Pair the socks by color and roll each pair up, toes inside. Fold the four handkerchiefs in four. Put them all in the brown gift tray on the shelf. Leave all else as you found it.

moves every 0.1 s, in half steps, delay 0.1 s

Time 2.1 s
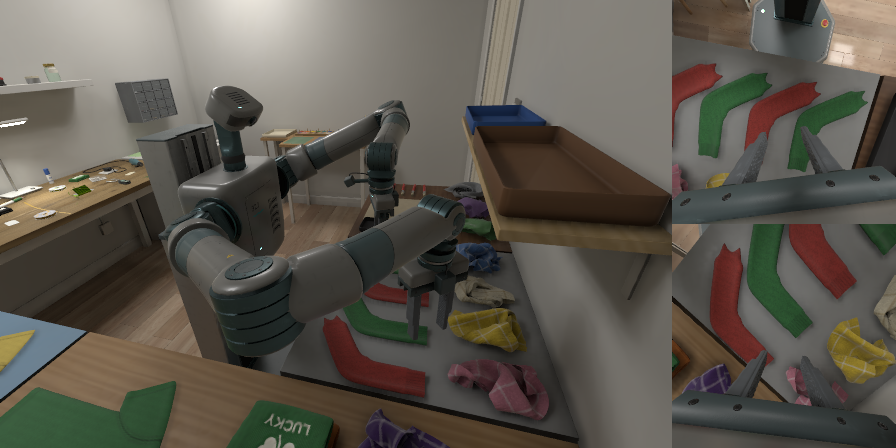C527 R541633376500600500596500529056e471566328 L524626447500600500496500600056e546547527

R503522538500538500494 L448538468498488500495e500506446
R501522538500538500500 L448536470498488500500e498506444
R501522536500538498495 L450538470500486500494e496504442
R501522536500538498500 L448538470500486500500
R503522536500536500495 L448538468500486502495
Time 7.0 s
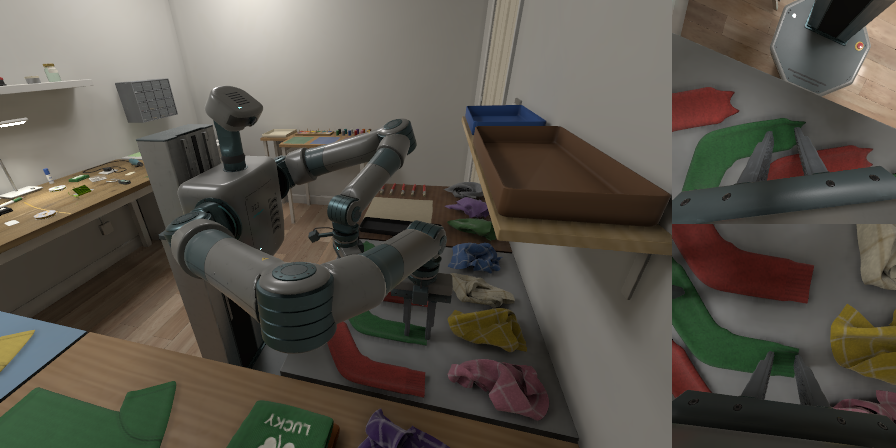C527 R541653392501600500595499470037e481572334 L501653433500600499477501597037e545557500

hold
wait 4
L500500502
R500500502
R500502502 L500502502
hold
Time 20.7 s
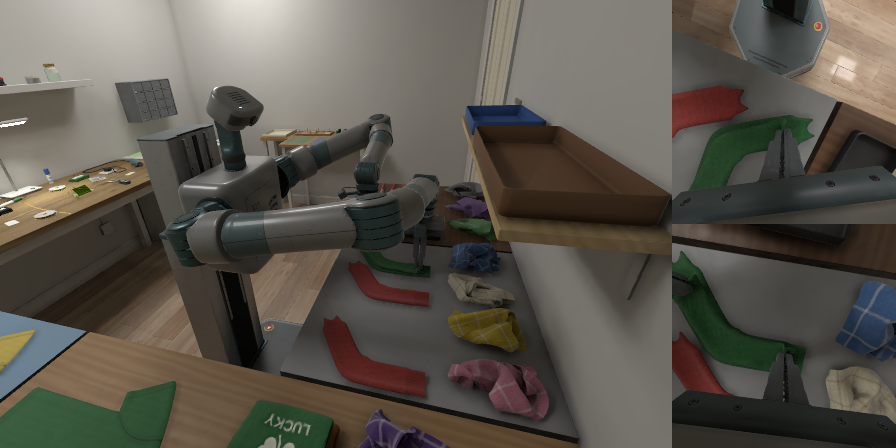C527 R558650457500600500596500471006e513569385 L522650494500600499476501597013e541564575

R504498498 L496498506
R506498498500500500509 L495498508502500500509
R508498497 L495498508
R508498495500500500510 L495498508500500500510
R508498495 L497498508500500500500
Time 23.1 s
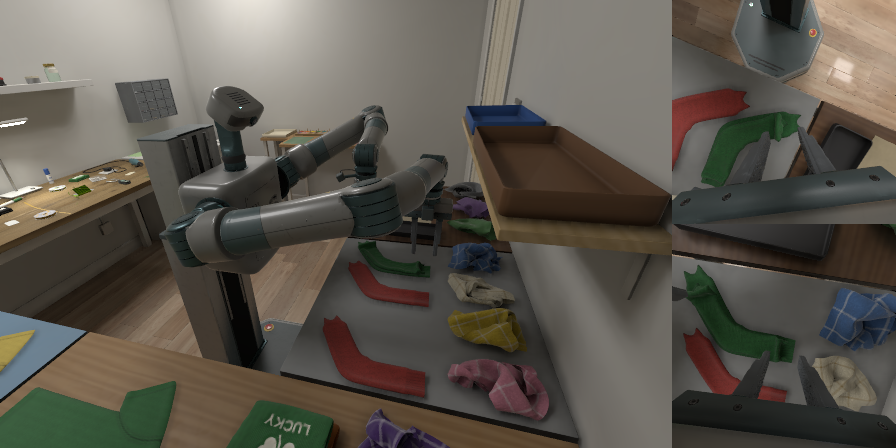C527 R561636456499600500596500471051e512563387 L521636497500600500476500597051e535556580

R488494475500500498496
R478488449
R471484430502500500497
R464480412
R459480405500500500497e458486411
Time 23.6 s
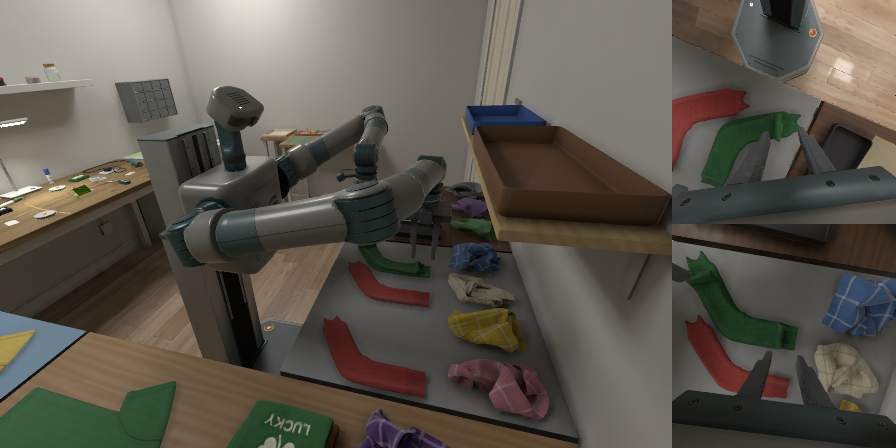C527 R557634445500600500596500471044e508561375 L521636497500600500476500597051e535556580

R457480401e454486413
R457480401500502500500e450488413
R459480399e446494414
R459482399e444496418
R459488399
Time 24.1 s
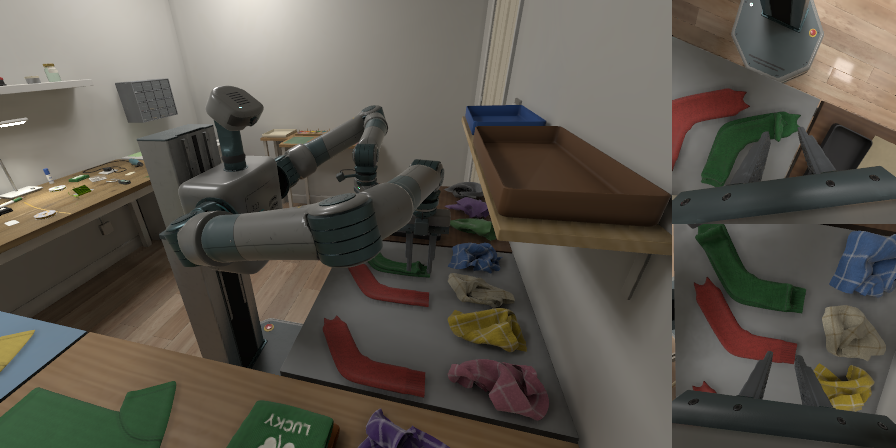C527 R548630423501600501595499470041e496558355 L521636497500600500476500597051e535556580

R459494399500500502497
R461500399
R461502399
R461504399
R463504398e431512435
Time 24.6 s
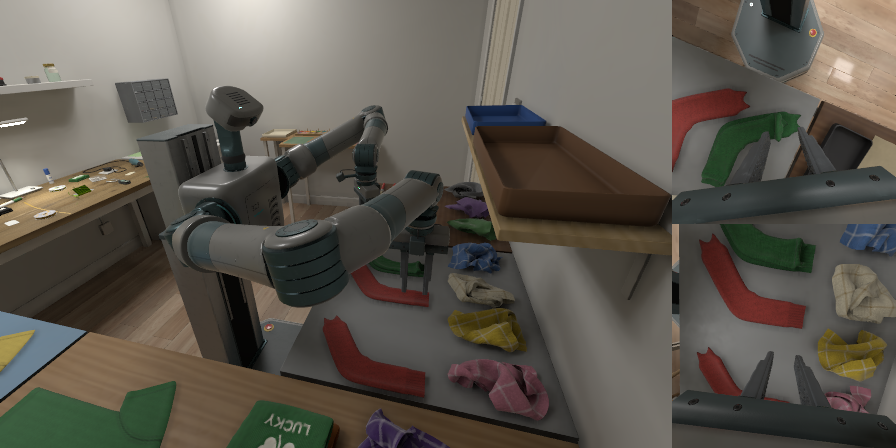C527 R540630400501600501595500470038e481561337 L521636497500600500476500597051e535556580

R463504398e429510439
R463502398
R461502399
R461504399
R461504403
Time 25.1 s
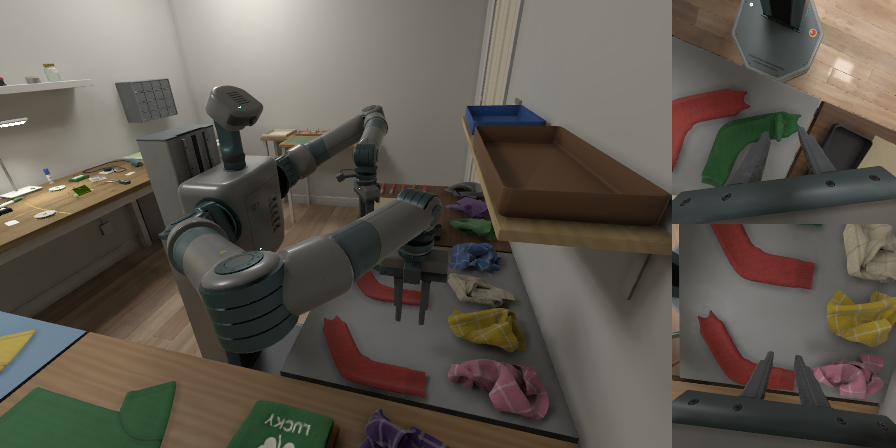C527 R532631378500600501595500470038e465564324 L521636497500600500476500597051e535556580

R465504410
R473502430
R480500451
R488498477
hold
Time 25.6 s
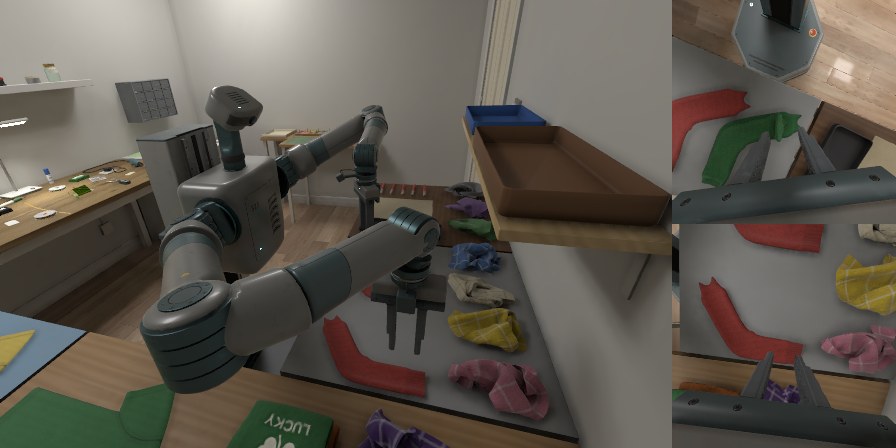C527 R526632363500600501595500470038e454567318 L521636497500600500476500597051e535556580

R498498500
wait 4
R500498502
hold
hold
R498498502
hold
hold
Re502496502
L498500500
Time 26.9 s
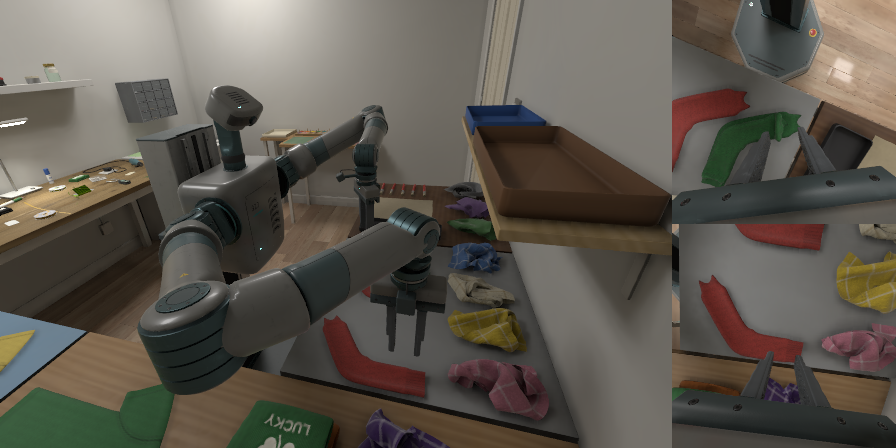C527 R526632363500600501595500470038e454567318 L521636497500600500476500597051e535556580

Re502490502 Le504498496
hold
R498500500e504488500 Le508492495
Re504488500 Le508492495
Re504484498 Le510488495
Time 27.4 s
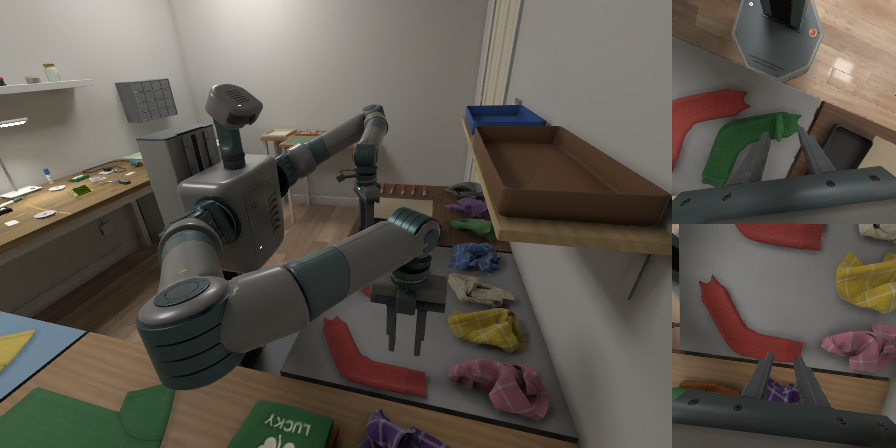C527 R526632363500600501595500470038e454565318 L521636497500600500476500597051e536555579

Re504484498 Le510490495
Re506482498 Le512488493
Re506480500 Le512486493
Re506478500 Le512486493
Re506478500 Le512484493
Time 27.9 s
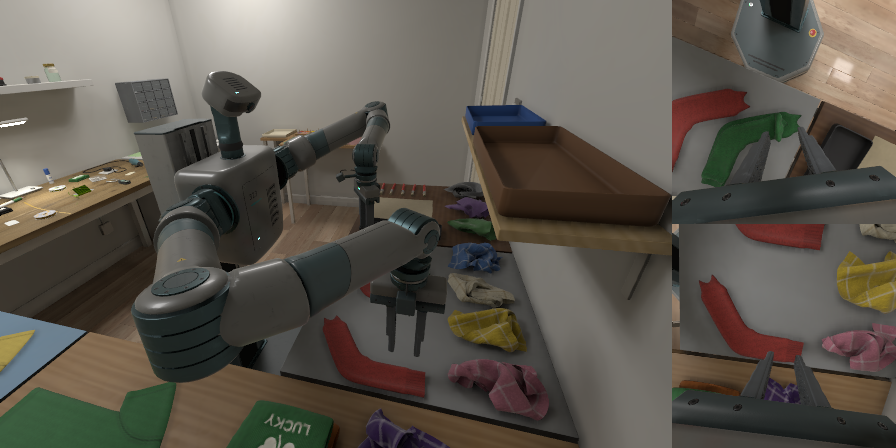C527 R526632363500600501595500470038e454560317 L521636497500600500476500597051e538551578

Re506476500 L498500502e512484493
Re506474500 Le512482493
R498500502e508474499 Le511486491
Re508472499 Le513486491
Re508472499 Le513484491
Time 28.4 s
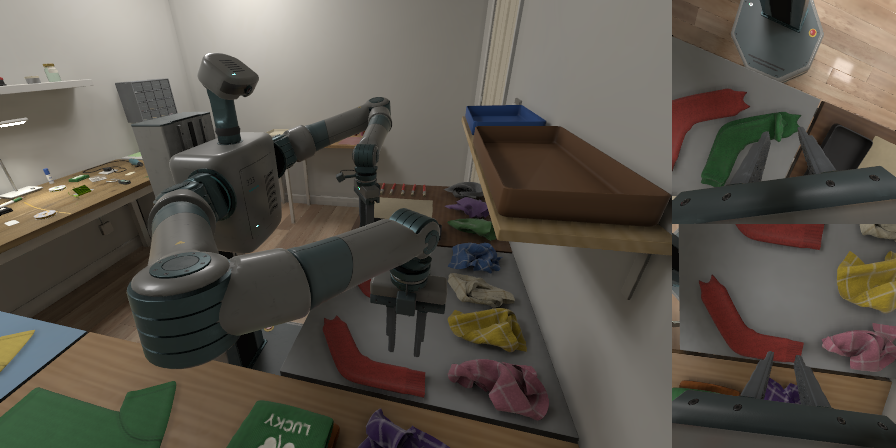C527 R526632363500600501595500470038e455554317 L521636497500600500476500597051e541548577

Re508472501 Le511484491
Re508472501 Le511484491
Re508470501 Le509484491
Re508470501 Le509484491
Re510472503 Le509484491
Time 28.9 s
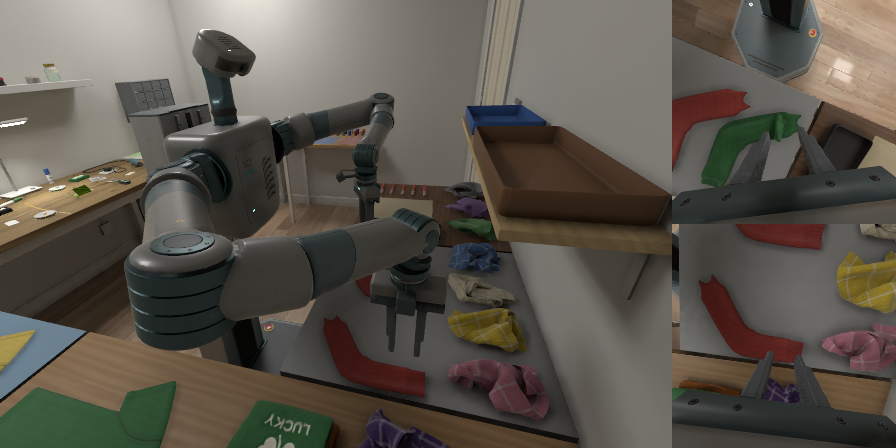C527 R526632363500600501595500470038e456547317 L521636497500600500476500597051e543544575

Re510472503 Le507484491
Re510474503 Le507484491
Re508476503 Le505484492
Re510478503 L498498500e504488494
R498496500e508480503 Le504490494
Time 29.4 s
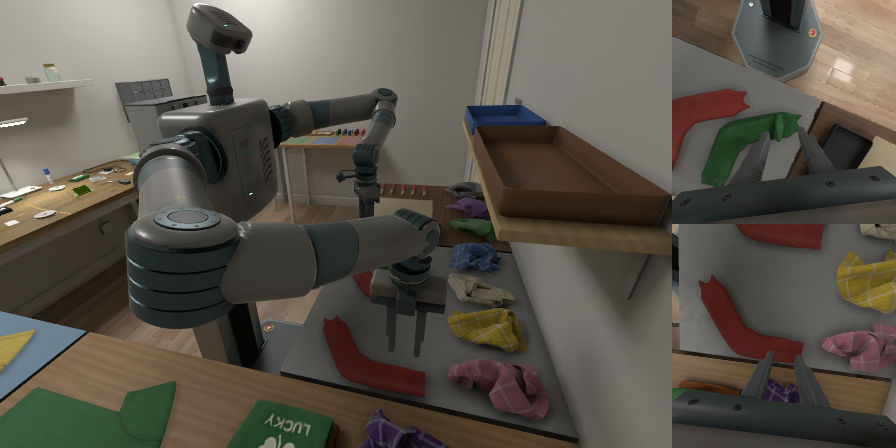C527 R526632363500600501595500470038e458541317 L521636497500600500476500597051e545540573

Re508482503 Le504490494
Re506484504 Le502490494
Re506486504 Le502492496
L498496502
Re508490503 Le500494498
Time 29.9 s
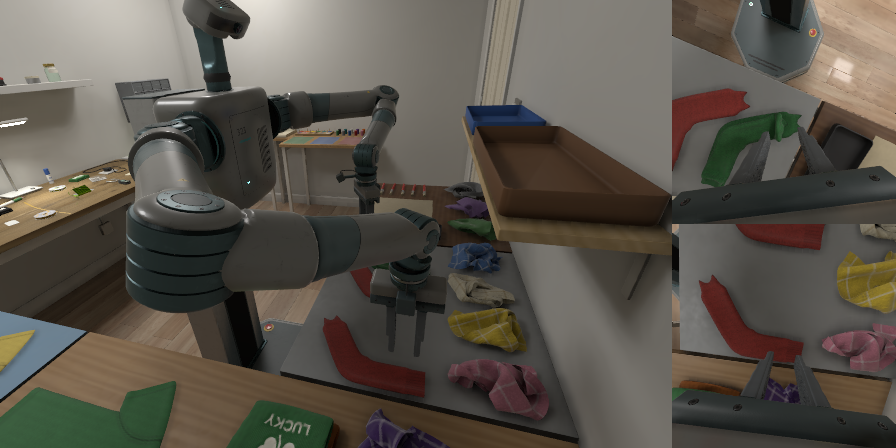C527 R526632363500600501595500470038e459538318 L521636497500600500476500597051e545538573

Re506492502 Le500492498
R500494502
hold
L498498500
hold
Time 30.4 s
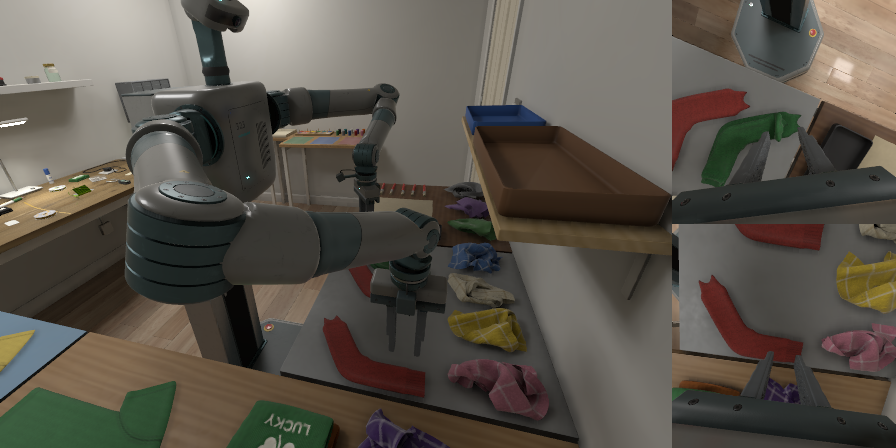C527 R527632363500600501595500470038e459536318 L521636497500600500476500597051e545537572

hold
L500504500500500498497
L500512500498500498496
L500526498496498498500
R498498500 L500536498494498498500
L500540498492498499500
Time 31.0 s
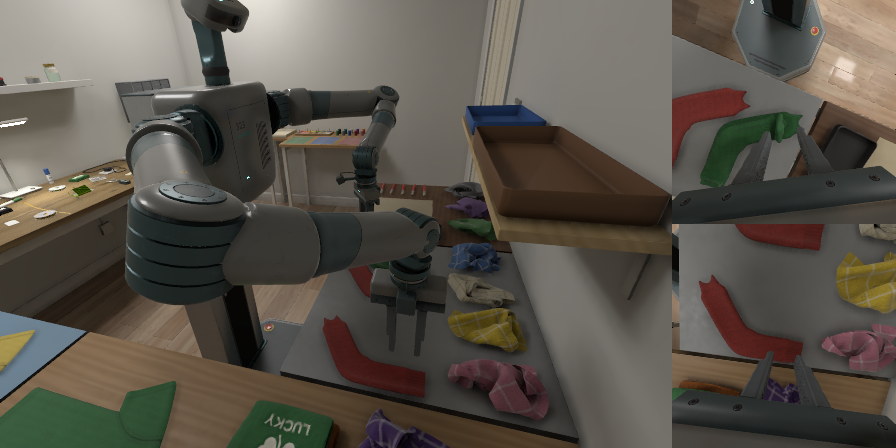C527 R527632363500600501595500470038e459536318 L522640497501600498476502597047e545541573

L500538500494500498500
L498534500
L498532500
L498528500
L498524502
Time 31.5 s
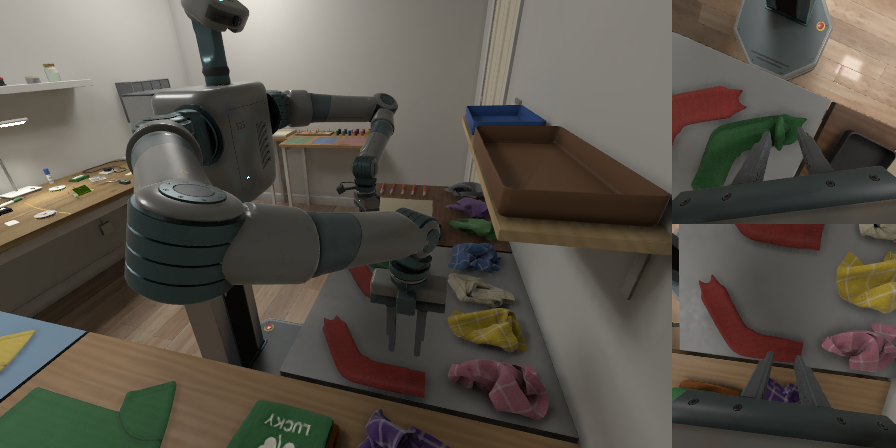C527 R526632363500600501595500470038e459536318 L522648496501600495476505597047e544547574

L498518502
L498512500
L498506500
hold
hold
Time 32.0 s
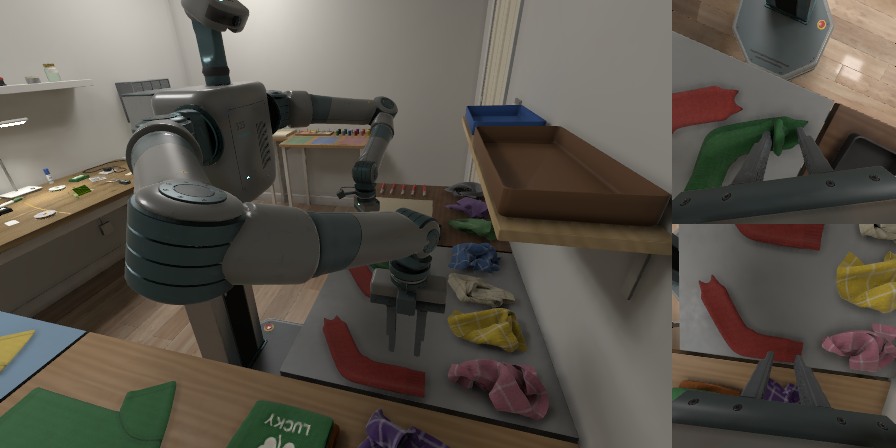C527 R526632363500600501595500470038e459536318 L522651496501600495476505597047e544549573

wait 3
L500498502
hold
hold
L498498502
hold
hold
L498500500
L498502500
L498504500
L498504500
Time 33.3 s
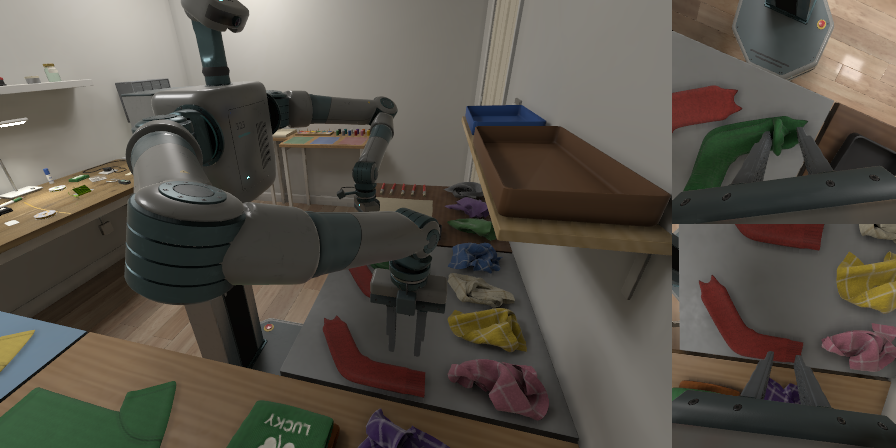C527 R526632363500600501595500470038e459536318 L522651497501600495476505597047e543549574

L498504500
L498504500
L498504500
hold
hold
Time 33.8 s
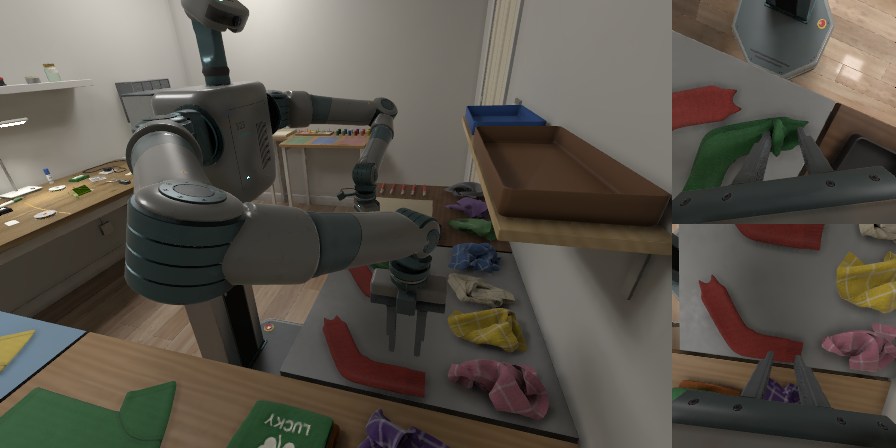C527 R526632363500600501595500470038e459536318 L522653496501600495476505597047e543550573

L498502502
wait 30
L498502500500500500495
L500502500
L500502498500500500495
L500502496
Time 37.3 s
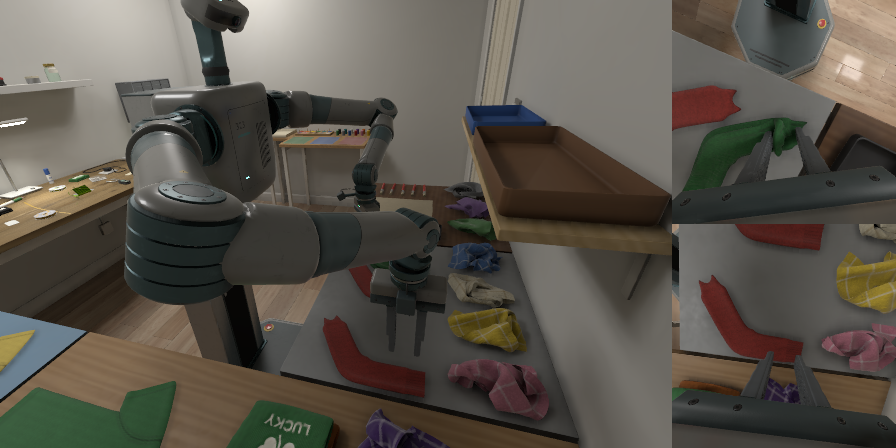C527 R526632363500600501595500470038e459536318 L522653496501600495476505597037e543550573

L500502494500500500493
L502502494
L502504494500500500496
L502504494
L500502494500500498494
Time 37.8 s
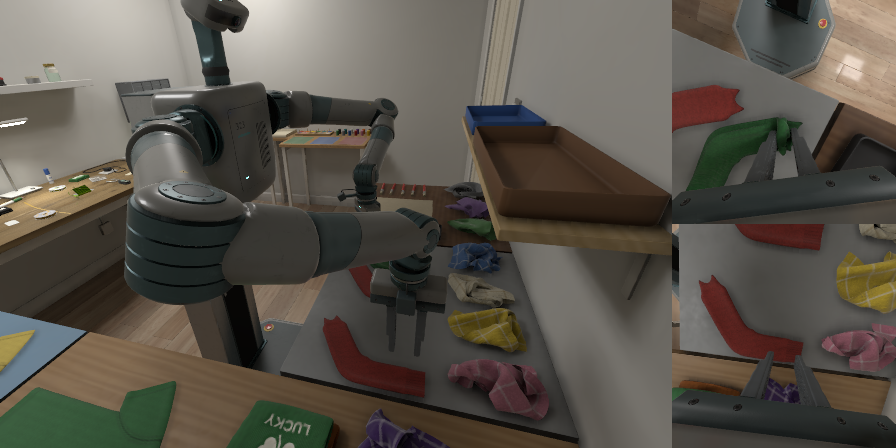C527 R526632363500600501595500470038e459536318 L522653495501600495476505597026e544550572

L500504494
L500504494500500500496
L502504494
L502502496500498500494
L502504494
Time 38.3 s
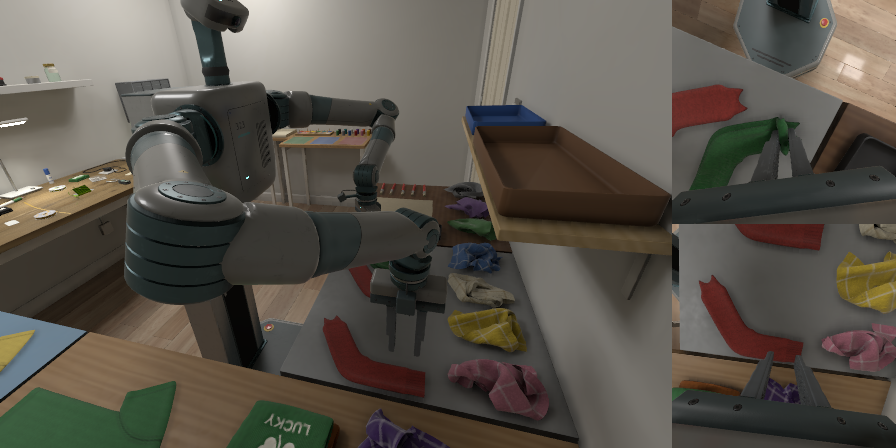C527 R526632363500600501595500470038e459536318 L523653493502600495476505597011e545550570

L500504496500500500497
L500504494
L500504494
hold
L500502498
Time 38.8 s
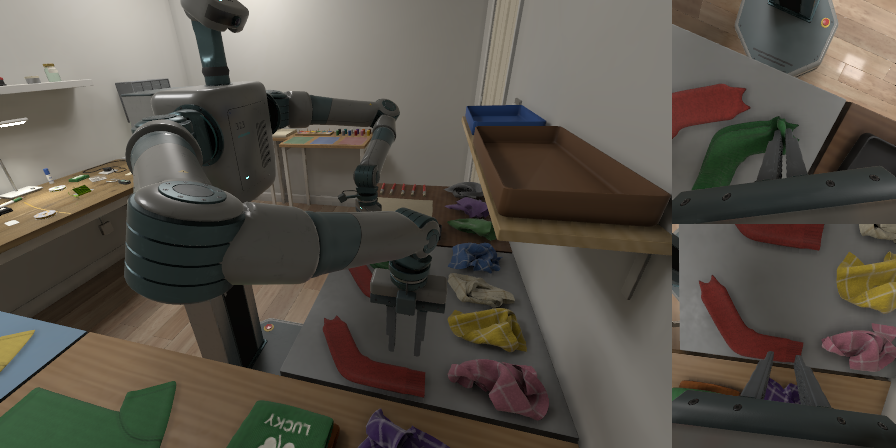C527 R526632363500600501595500470038e459536318 L523653492502600495476505597007e545551569

hold
hold
L498504500
hold
hold
hold
hold
L498502502
hold
hold
L498504500
hold
hold
hold
hold
hold
hold
hold
L498502502
hold
hold
L498504500
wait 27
L498502502
hold
L498498500502500500500
L498496500504500502500
L498494500506500502500
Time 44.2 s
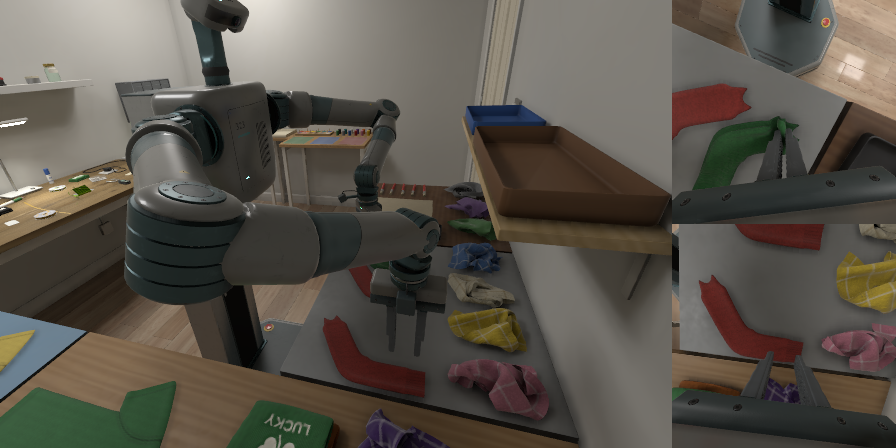C527 R526632363500600501595500470038e459536318 L523653492502600495476505597007e545551569

L500494500506498502500
L500492500508498501500
L498490500512500503500
L500488498520500505500
L500488496527500508500
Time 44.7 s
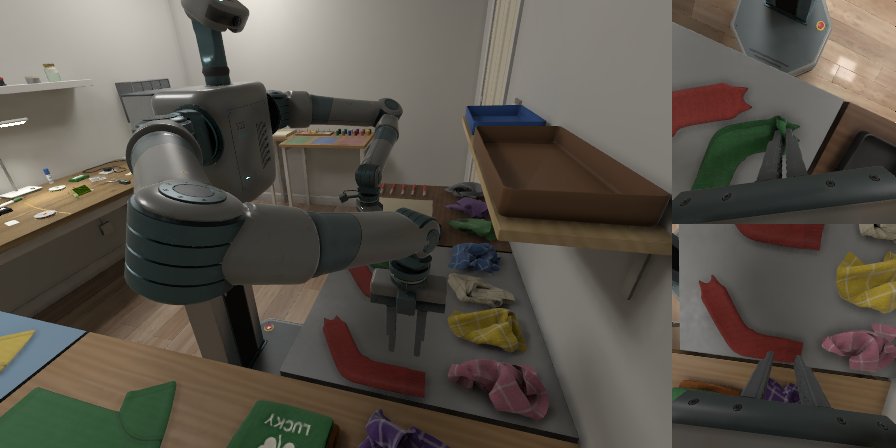C527 R526632363500600501595500470038e459536318 L523651492500600502475498597007e548549562

L500488496533500508500
L500486496535500510500
L500484496537500509500
L500484496535500510500
L500486494535500508500
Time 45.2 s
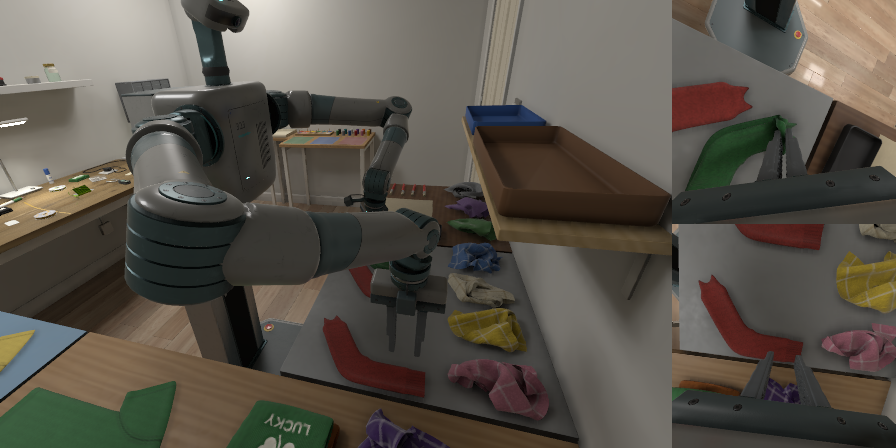C527 R526632363500600501595500470038e459536318 L523648491493596527476472593007e553546542

L500488494535500508500
L501490492537500507500
L501492492537500509500e499506406
L501494490537500509500
L501494490535500510500
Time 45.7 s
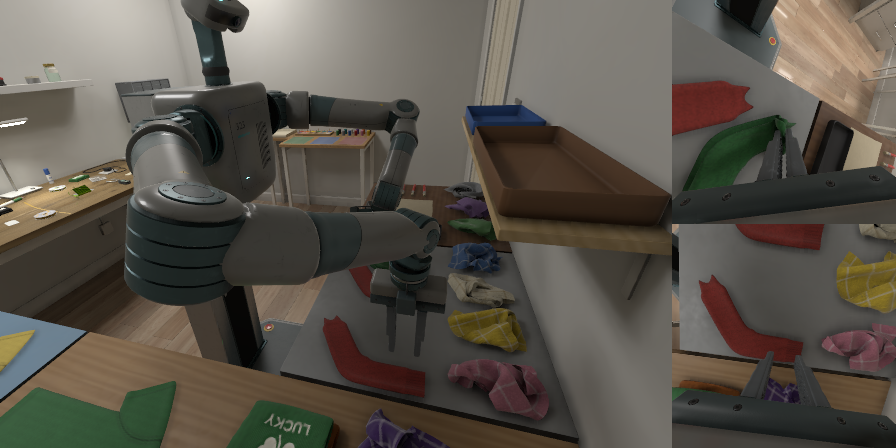C527 R526632363500600501595500470038e459536318 L524646489486584552479446582007e553547522

L501496490535500508500
L501496490533500508500
L501498490527500506500
L501500490522502504500
L501504492516502503500
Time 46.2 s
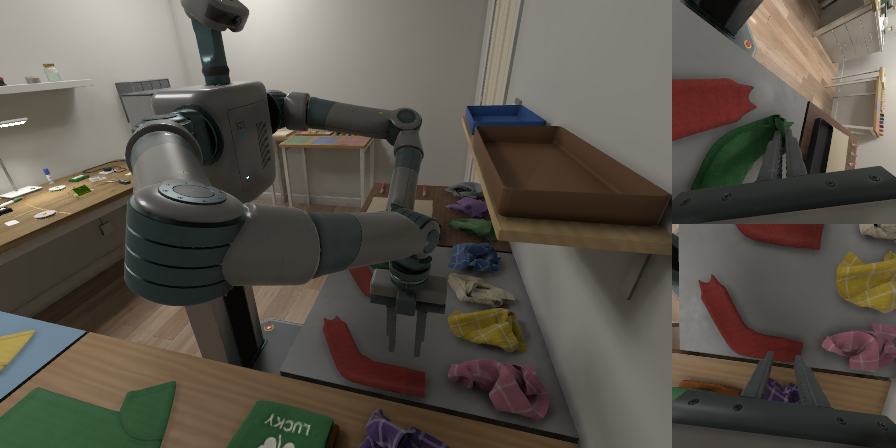C527 R526632363500600501595500470038e459536318 L524646486481568571483427566007e550553506

L501506492512502503500
L501508492510500503500
L501508492508500501500
L502506494506500502500
L502502496504500500500
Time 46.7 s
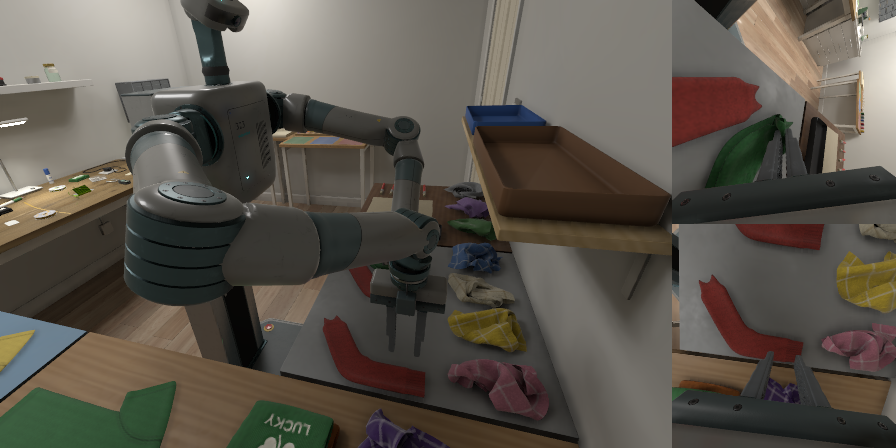C527 R526632363500600501595500470038e459536318 L525647483480560577485420558007e548557499

hold
L498500502502500500500
hold
hold
hold
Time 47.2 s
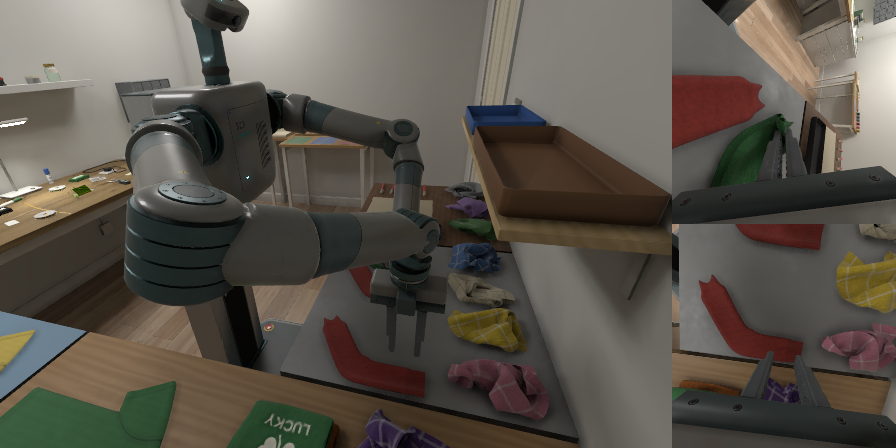C527 R526632363500600501595500470038e459536318 L525648483480559578485419557007e547558498

L498500502500500500497
L498498502
hold
hold
L498498504500500500505
L498496504
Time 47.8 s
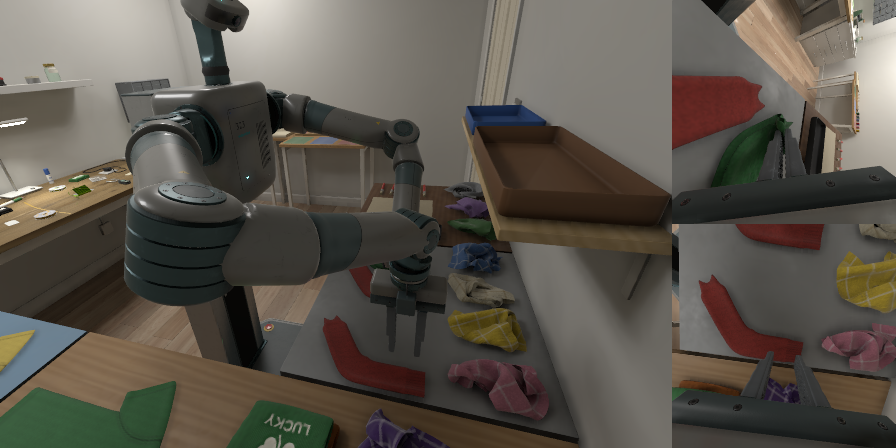C527 R526632363500600501595500470038e459536318 L525648483480559578485419557007e547558498

L498494506500500500507
L498492506
L498492506498500500506
L498492504
L500490500
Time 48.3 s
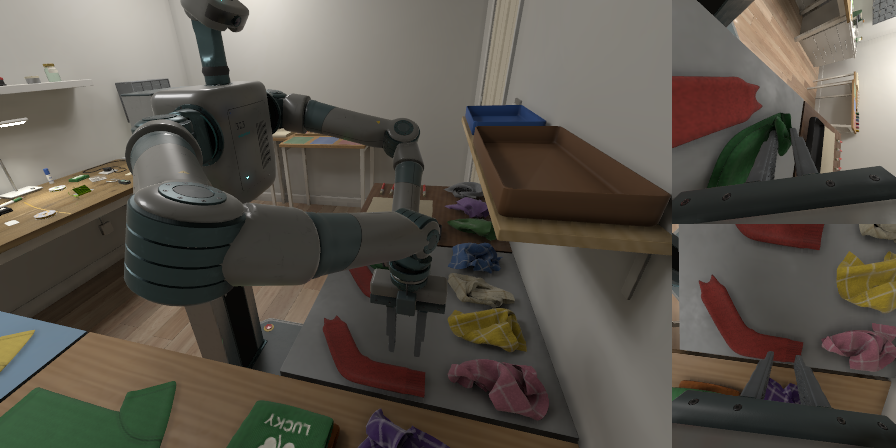C527 R526632363500600501595500470038e459536318 L525647484480559578485419557023e548557500

L502486494
L503484488500500500504
L503482484
L503482482
L503482482496500498500
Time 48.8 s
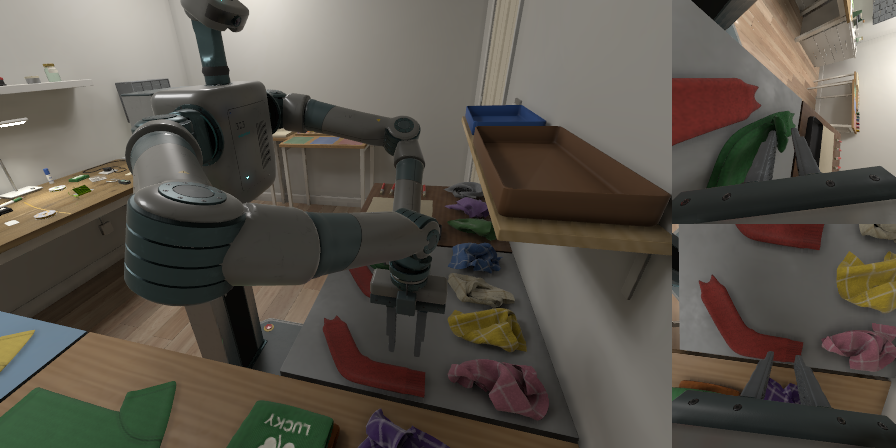C527 R526632363500600501595500470038e459536318 L526644481480559578486419557027e548555498

L503482484492500497506
L501484492482500495500
L502486500473500494506
L500486504465500492500
L498488506463500491505
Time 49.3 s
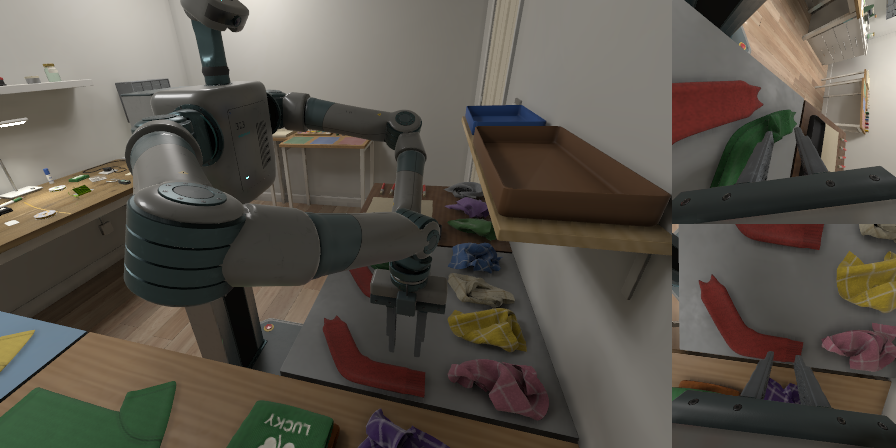C527 R526632363500600501595500470038e459536318 L526640479482568571483427566039e551548504

L496486506461500489500
L496488506459500491505
L497486508459500491500
L497488508459498491504e509468594
L497488508459498491500
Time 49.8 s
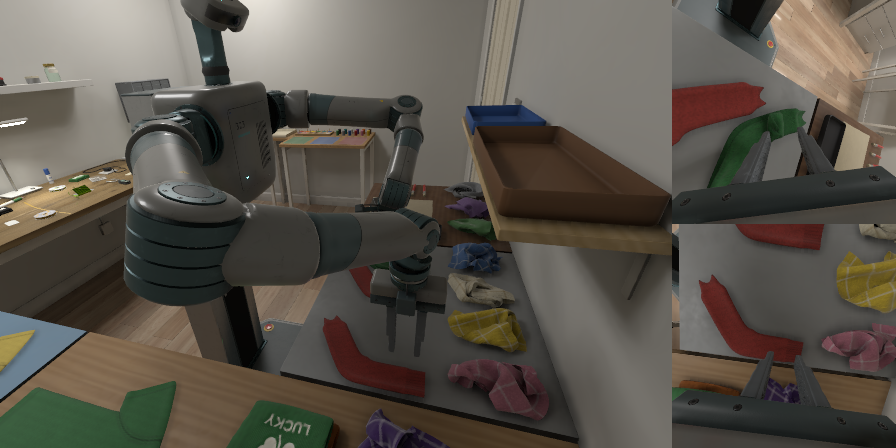C527 R526632363500600501595500470038e459536318 L526638480488588547479452585053e554540524

L497488508459500491503
L497492510459500491500
L497496510459500491500
L495502514459500491500
L495506514459500491503
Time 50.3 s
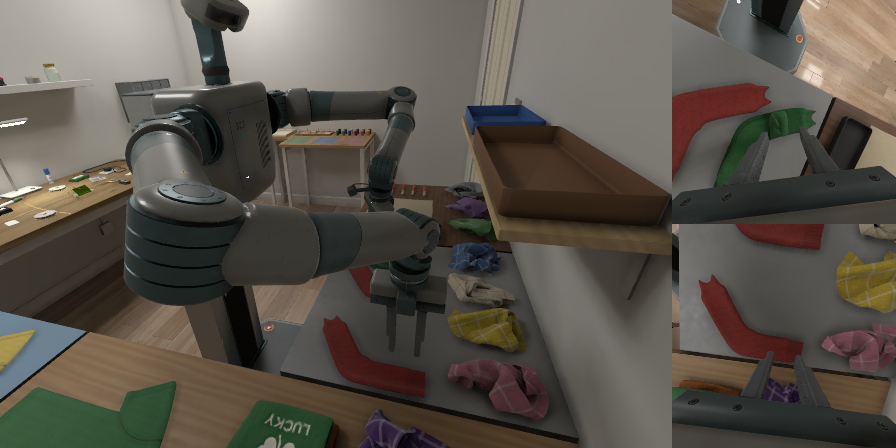C527 R526632363500600501595500470038e459536318 L526636481496598517476482595056e553538547

L495506514459500489500
L495506514459500489500
L495506514461500491500
L495506514461498491500
L495506512461500491500
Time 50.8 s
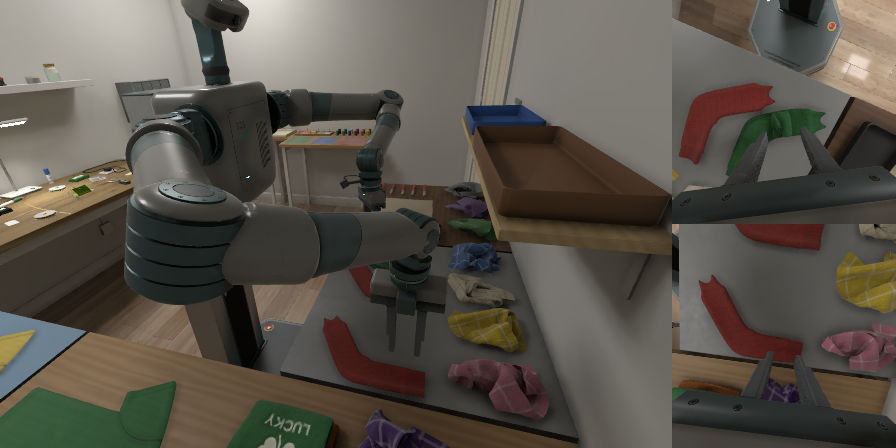C527 R526632363500600501595500470038e459536318 L525638484503599486476514596059e544544573

L495504512463500491503
L495502510471500492500
L497500508480500495500
L496500504490500497500e484502523
hold
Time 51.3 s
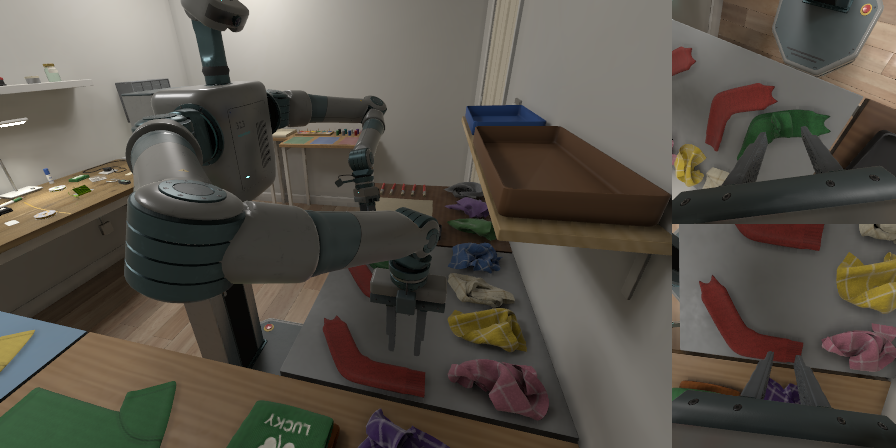C527 R526632363500600501595500470038e459536318 L524639487509593464477537590062e534549590

hold
hold
hold
hold
hold
L498502504504500502497
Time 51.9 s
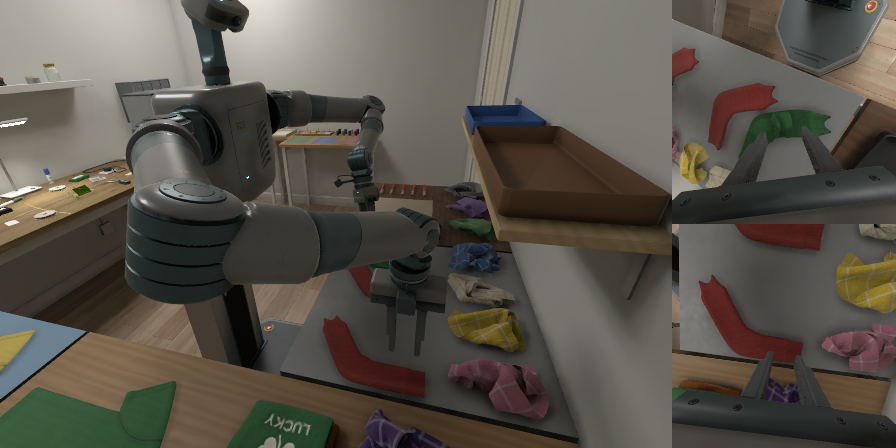C527 R526632363500600501595500470038e459536318 L524639487509593464477537590062e534549590

L497504510508500503500
L493508519518500505491
L490512527525500506481
L486516533533500508500
L487518537535500510492
